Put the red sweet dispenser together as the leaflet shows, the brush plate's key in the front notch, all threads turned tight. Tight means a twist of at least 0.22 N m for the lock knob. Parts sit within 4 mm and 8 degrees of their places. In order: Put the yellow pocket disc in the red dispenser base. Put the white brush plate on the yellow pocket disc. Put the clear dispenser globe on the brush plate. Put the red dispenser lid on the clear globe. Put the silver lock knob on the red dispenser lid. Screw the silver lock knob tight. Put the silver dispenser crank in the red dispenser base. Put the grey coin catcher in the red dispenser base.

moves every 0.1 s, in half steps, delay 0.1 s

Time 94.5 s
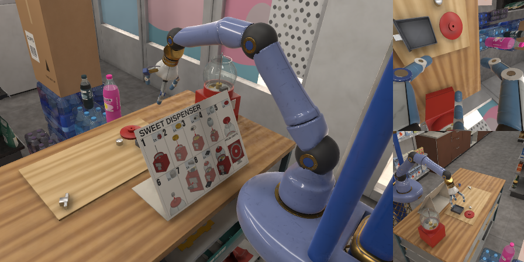C534 R471639524470591528494469595096t500438647i547527647m454526647e547562451

R417580492494488514500t500509500i490494500m510494500
R417580492494488514500t500509500i490494500m511494500
R419578491495488514500t500509500i490494500m509495500
R421574491495490514500t500509500i495497500m505498500
R436562493495492512500t500511500i496497500m503498500
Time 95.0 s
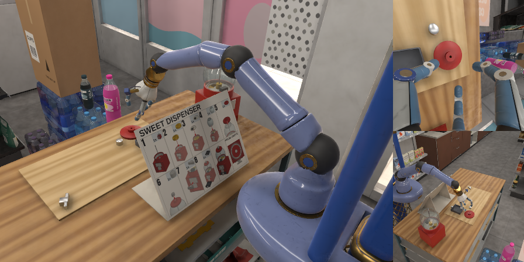C534 R447661521458589518487474596065t500451647i532519647m468518647e536580460

R455544496496494509500t500512500
R477522498500496506500t500502499i496498499m503498499
Rt500505498i490495497m509495497
Rt500504500i500500499m500501500
Rt500507499i496498499m504498499
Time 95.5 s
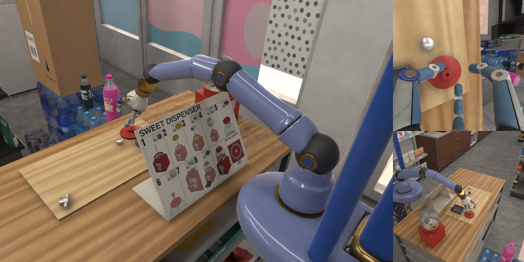C534 R439668520453587515485475596048t500462646i525515646m474515645e531593464

R501504502t500500501i505503502m496503502
R501526504t500500501i503502501
R502546508t500500501
R502552506t500501500m498501500
R501548502
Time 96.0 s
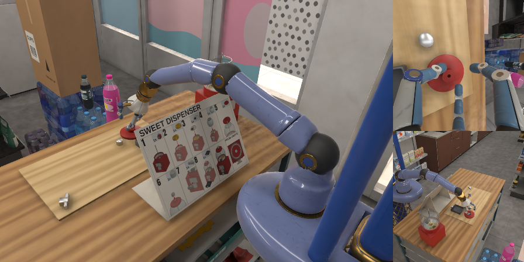C534 R439675521453587515485475596051t500466647i529517647m471517647e531596465

R502528499
R500508500
hold
hold
Rt500505500i495497500m505497500
Rt500510500i491494500m510494500
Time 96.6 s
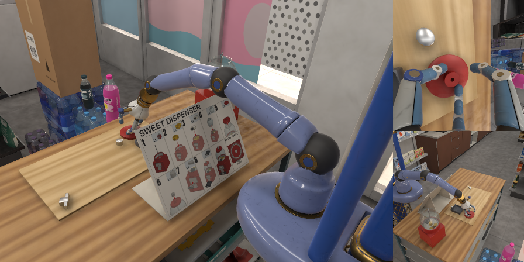C534 R439680521452587515485475596051t500467646i529517647m471517647e530599466

Rt500511500i490494500m510494500
Rt500505500i496497500m505497500
Rt500502499i496498498m505497498
Rt500505497i493496496m508494495
Rt500507497i492495496m510493495
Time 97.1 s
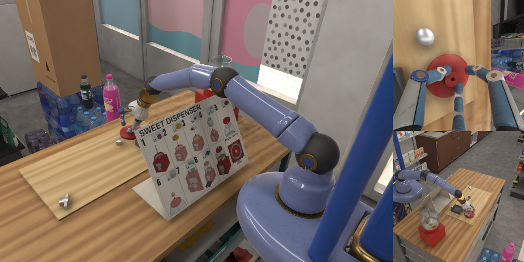C534 R439681521452587515485475596031t500476646i519511646m479513647e530599466

Rt500509497i492495497m510493496
Ri495497498
Rm508491496
Rt500508497i498499499m508489495
R502484499
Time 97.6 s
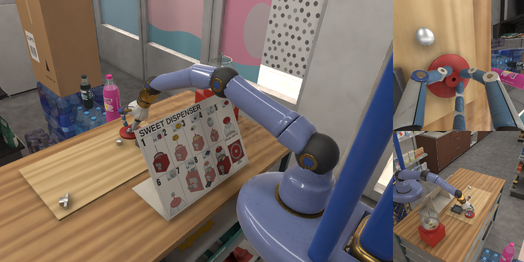C534 R439681521452587515485475596022t500478646i511506642m482514646e530599466

R504456501
R518434505500506500500
R541424514500514500500
R560418521498520499500
R573414526498524499500m507488495
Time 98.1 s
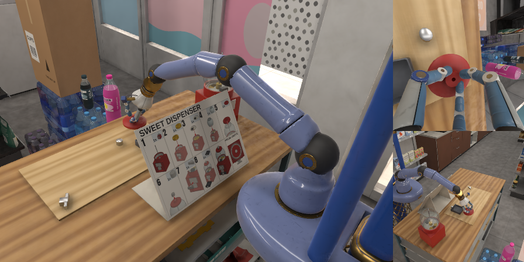C534 R445666523453587518491475596021t500477646i510505641m482514646e534589464

R577414525498526499500
R580412526498526499500
R580412528498526499500
R578414526497528497500
R578412526499528496500
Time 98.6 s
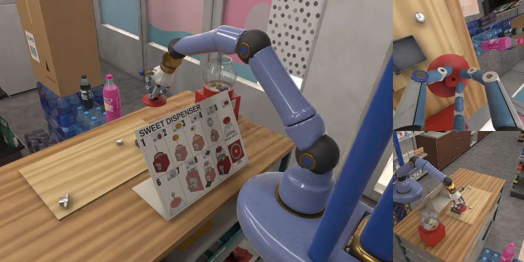C534 R467642531459587527515477596022t500477646i510505641m481513646e546568458

R578412526499526496500
R580412526498526499500t500509497m507487495
R578414526498526499500
R578414526497526497500
R578412526499528496500
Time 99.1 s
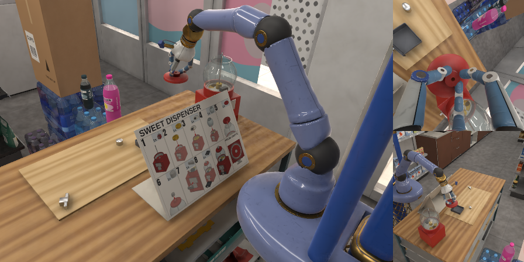C534 R489619537468588535538478590022t500477646i510505641m481512646e555557451

R580412528499528498500
R578412526498526499500
R580414528498528499500
R585424529499528498500
R592442533499528498500
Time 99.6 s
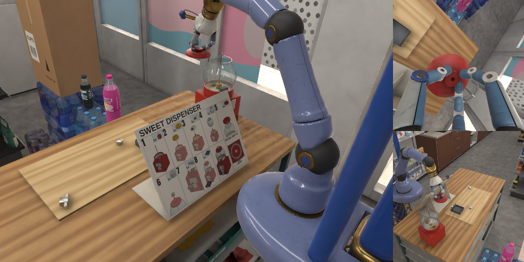C534 R511595545479589541560479577022t500476646i510505641m481512646e562553449

R603470536501530498500
R608502537502530499500
R605526534502528501500
R588534528504524501500
R568530521504518501500
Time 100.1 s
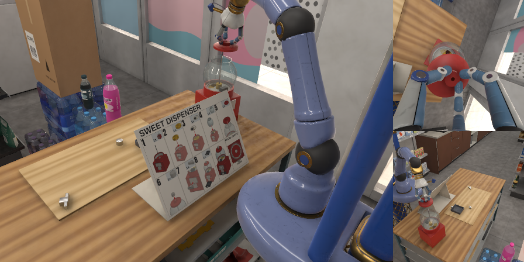C534 R539594554490588546579479558022t500476646i510505641m480512646e568551449

R542518511502512499500
R518506505t501510496m507488496
hold
R500500500500500500500
hold
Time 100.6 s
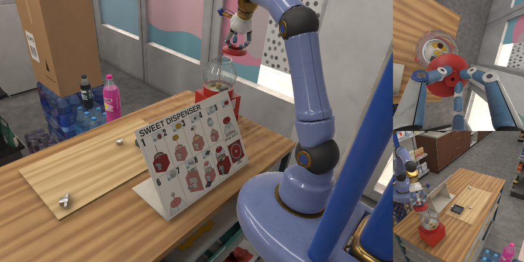C534 R547597557493588548583478552023t500477646i510505641m479512647e571550449

R488500503
R470500512499500498500
R458500520499500496500
R452502521499500496500
R457506518
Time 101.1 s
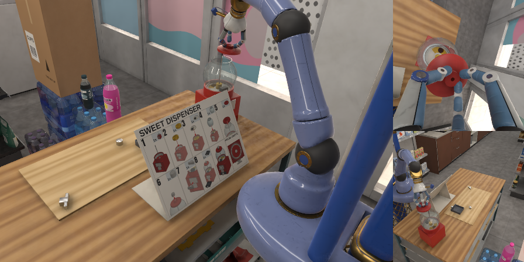C534 R540597560495588547582477552023t500477646i510505641m479511647e567553453

R470510512501500498500
R485508506m509489494
hold
R500500500
hold
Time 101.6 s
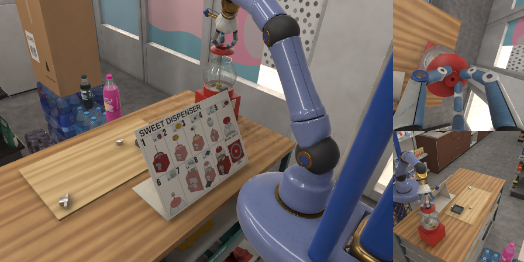C534 R535599563496588547582476552023t500477646i510505641m479511647e563558457

hold
R500500500
R500504500
R500508500
R499510498
R499510498
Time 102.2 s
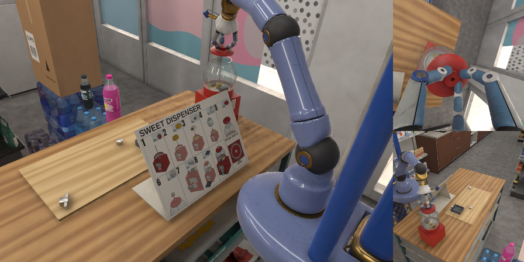C534 R535601563496588547582476552023t500477646i510505641m479511647e563558457

R500508500
R502508499
R502510499
R500508500
R500508500
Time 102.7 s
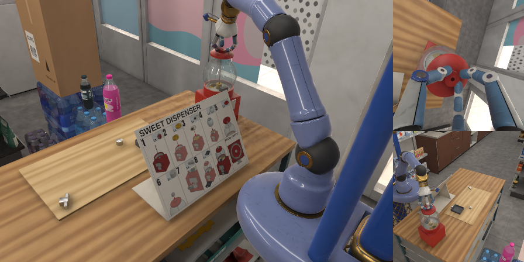C534 R535604563496588547582476552022t500477646i510505641m479511647e563557457

R500510500m509490495
R499510498
R499508498
R502508499
R502512499
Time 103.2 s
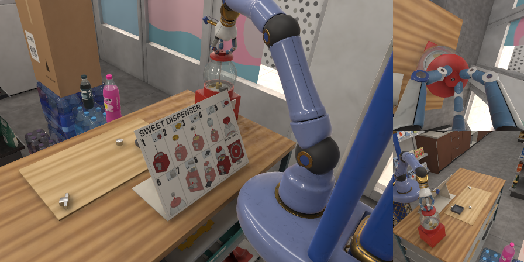C534 R535606563496588548582475552022t500477646i510505641m480512646e562557456

R500510500
R500508500
R500508500
R500508500
hold
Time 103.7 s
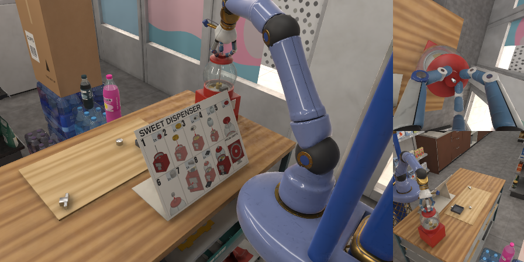C534 R535609563496588547582476552022t500477646i510505641m480512646e562557456

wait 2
Rt500505498m504494498
R500500500500502500500t500499500m501500500
Ri501501500m499500500
R500496500501500502500t500498500i502501500m498500500
R499470498510498506500t500498500i503502501m498500500
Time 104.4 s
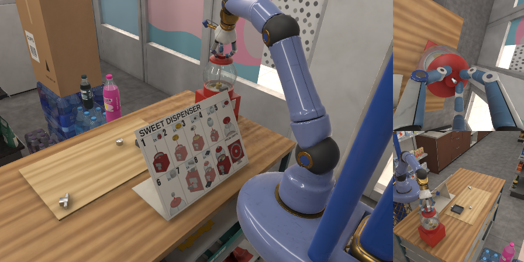C534 R535610563497588548582476551024t500476646i510505641m479514647e562557456

R494442493518496505500t500497500i503502501m498501500
R464450473513490503500t500493500i512507503m494503500
R425476454504482501500i513508504
R402496446498476499500i512507503
R399510441495474497500i508505502
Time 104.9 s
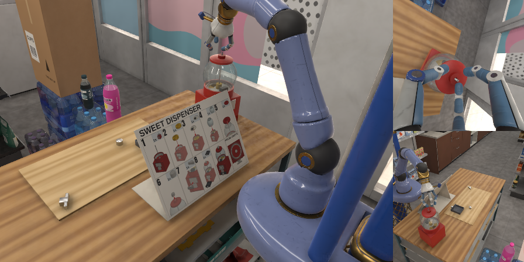C534 R526600557489583555579474556040t500469646i519511644m474516647e563552448

R401528440495472497500e485500490
R403544441497472497500e485502492
R409558446498472499500i502501501
R414570449498472501500
R418574450498474501500
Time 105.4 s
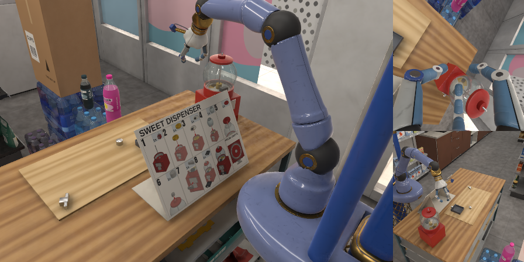C534 R498610541478585548561473575048t500468646i527516646m472517647e558553445

R420576449498474501500
R420576451500472500500
R418576450500472500500
R418574452498474501500
R418576452498474501500
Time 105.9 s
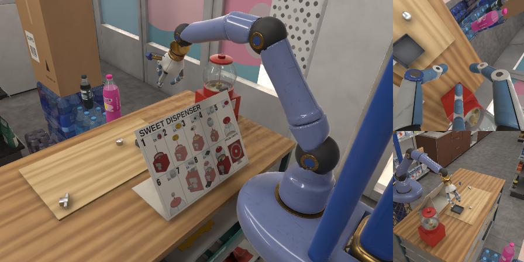C534 R475631527468586540539474588049t500468646i528516647m472517647e550557446

R418576452500472500500
R418574450500472500500
R418576450498472501500
R418576452498474501500
R419574454498474501500
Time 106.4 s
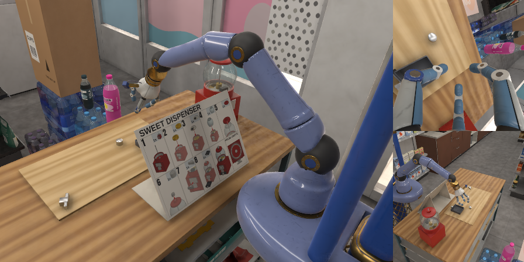C534 R451652513459587529515474596049t500468646i528516647m472517647e538569450

R421572453501474502500
R436560462501478502500
R455542473501484502500
R475522486
hold
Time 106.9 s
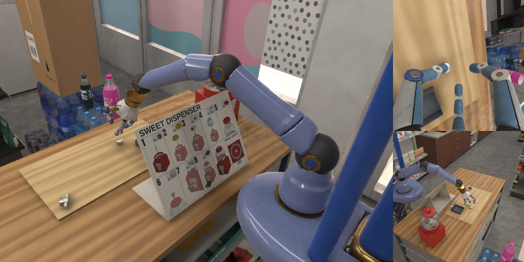C534 R432670502454587520495475597049t500468646i528516647m472517647e527585453

hold
hold
hold
hold
R498524499500510500500t500501500i497498499m503498499
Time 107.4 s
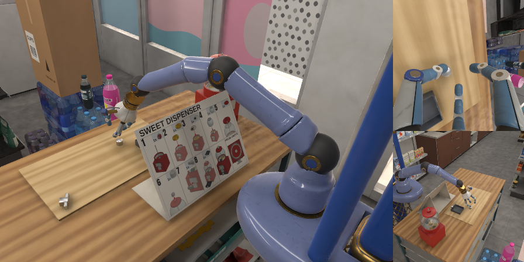C534 R431670501454586520494475597049t500468646i528516647m472517647e526586453

R497550497500520500500t500504499i493496498m508495498
R496558495500514500500t500501500i498499499m502498499
R499548498500506500500t500499501i501501501m498501501
R500530500t500498501i503502501m496502501
hold
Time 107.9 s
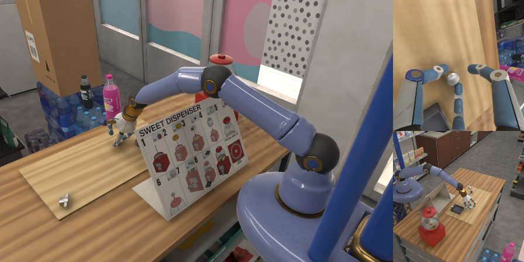C534 R431682501456587524504475597044t500469646i526515646m474515646e522592450

hold
hold
Rt500503500i498499500m503498500
Rt500508500i493496500m508496500
Rt500512500i490494500m511494500
Rt500512500i490494500m510494500
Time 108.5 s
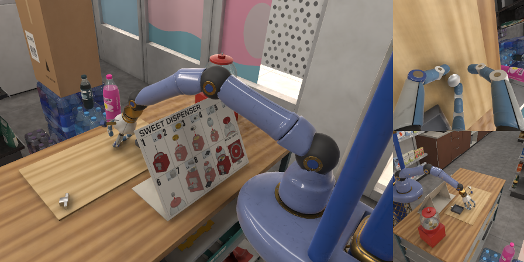C534 R431683501456587524504475597037t500474647i523514647m477513647e522593450

Rt500503499i497498499m504498498
Rt500504497i495497497m507494495
Rt500507496i492495495m511491493
Rt500509495i492495495
Rt500510496i493496497m510491495
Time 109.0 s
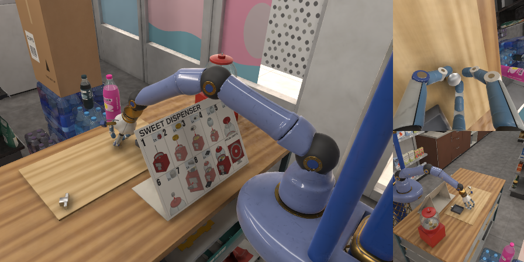C534 R431683501456587524504475597022t500478646i512507643m483512645e522593450

Rt500510496i497498499m508490496
Rt500506498i502501502m503491498
Rm503490498
Ri502501501
R502494499t500505498i504502501m502493498
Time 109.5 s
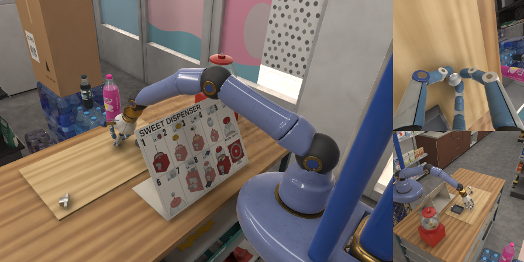C534 R431683501456587524504475597021t500478646i511506643m482512646e522593450

R502470499t500504499
R500444500500498500500
R500422500499494498500
R501412502498490499500
R500418500498488499500t500506498i499500500m506493497
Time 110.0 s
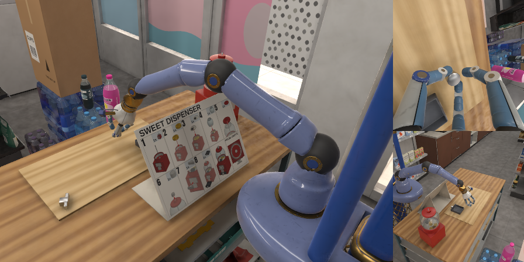C534 R431669501456587523501475597025t500478647i514508644m481511647e524587450

R501436502499490498500t500507497i497499499m507493496
R498464501t500508497i496498499m508492496
R500490500500498500500t500508497i496498498m509491495
R500500500t500509497i496498498m510490495
Rt500509496i497498498m511489494
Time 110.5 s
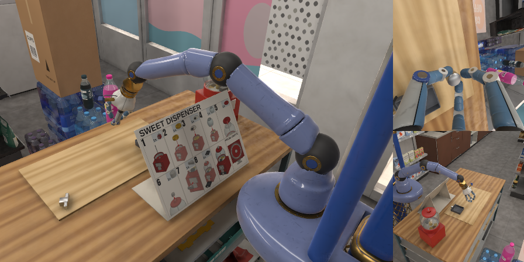C534 R431658501455587520495475597021t500479646i511506643m481512646e527582451

hold
Rm509489494 B500494500
B500483500
B500471500
B500462500
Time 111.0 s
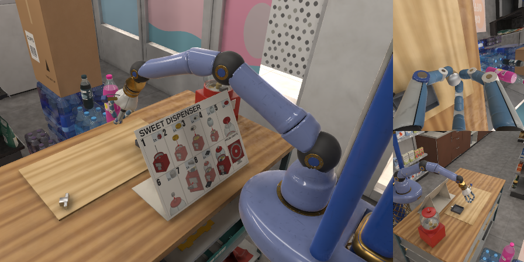C534 R434658505455587520495475597019t500479646i509505642m482512646e530582453

B500454501
B500449501
B500447501
B500447501
Rm508488495 B500450500
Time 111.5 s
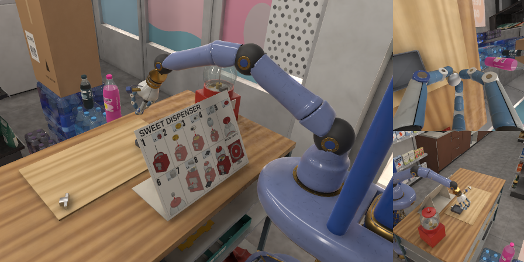C534 R452658524455587519494476597019t500479646i509505642m482512646e547582472

B500458500
B500466500
B500476500
B500488500
hold
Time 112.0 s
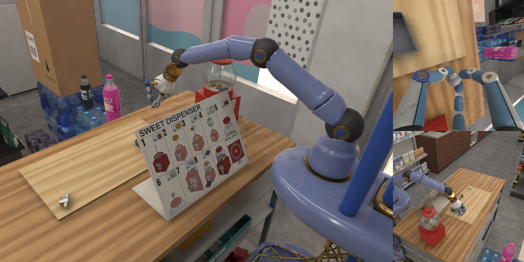C534 R465658538455587519494476597019t500479646i509505642m482511646e561582488

hold
hold
R524472510500494500500
R549444520500488500500
R568422527498486501500
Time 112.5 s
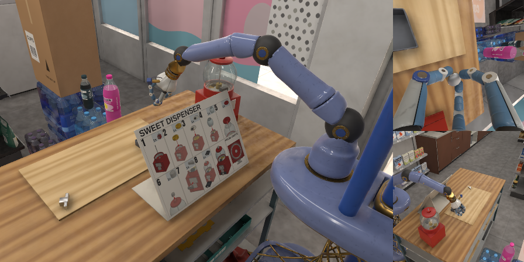C534 R468654539454587518491475597019t500479646i509505642m482511646e564580489

R577412531498484499500
R579410532498482499500
R582408534498480499500
R582406534498480499500
R579408532498480499500
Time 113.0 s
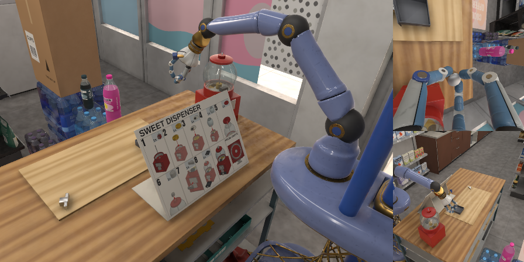C534 R490630548452587510476476594019t500479646i509505641m482511646e583565493

R579408532498480499500
R580408534498482499500
R582410536498482499500
R584416535498480501500i499500500m508487495
R595440538498480501500
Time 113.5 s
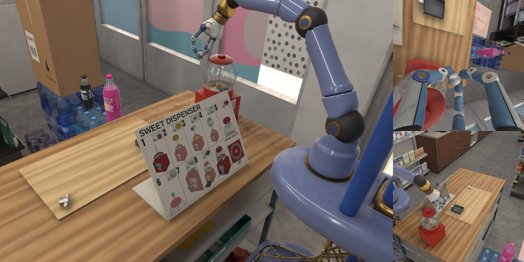C534 R512606556451587501459476588019t500479646i509505641m482511646e596559496

R602464540496480501500
R589482536496484501500
R568496527498488501500
R537500515
hold
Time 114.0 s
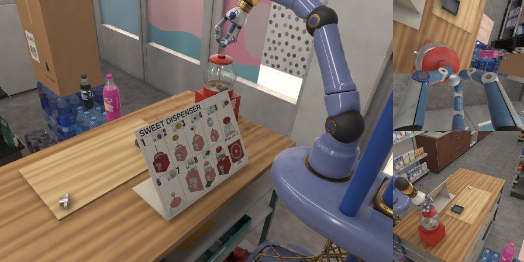C534 R534599565450586492447477582019t500479646i508505642m481511647e607560501

hold
R499500498499500498500
Rm510489494
R499500498502500499500
R495502483508500498500
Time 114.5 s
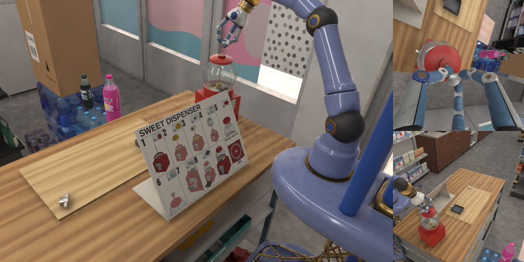C534 R535599565451587492447477582019t500479646i508505642m481511647e607560502

R494504469512500497500
R496508470512500497500
R497512482508500498500
R498508494
hold
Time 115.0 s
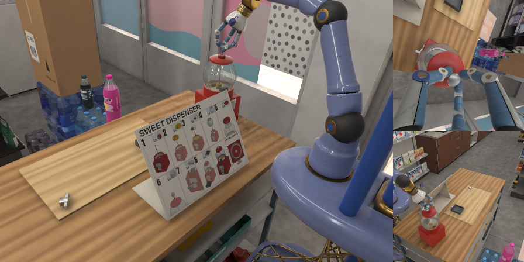C534 R533601559453588499446472579019t500479646i508505642m481511647e609553494

hold
R502500499
R500504500499500496500
R499506498
R500508500497500497500
R502508499
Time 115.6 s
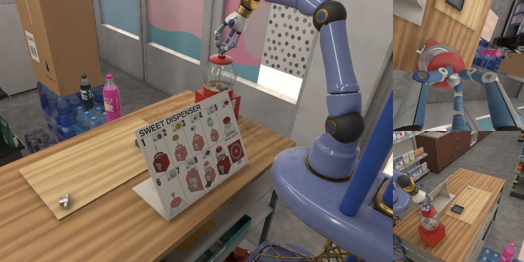C534 R533602559454589498446474580019t500479646i508505642m481511647e608553494

R500510500
R500498500
hold
hold
hold
